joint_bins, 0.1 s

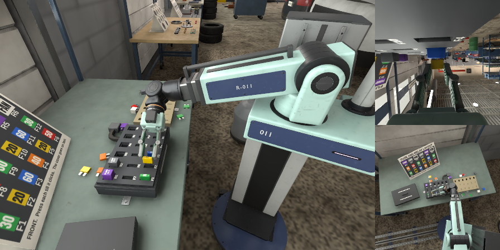R joints 79 73 12 12 63 -93 70, 332 -376 104, 84 35 -42, -38 92 0, 28. Torso joints 709. Base. Camera 646 -88 537, -71 -35 -62, -44 90 0

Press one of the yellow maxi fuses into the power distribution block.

128 127 128 128 128 129 127 49 128 128 128 128
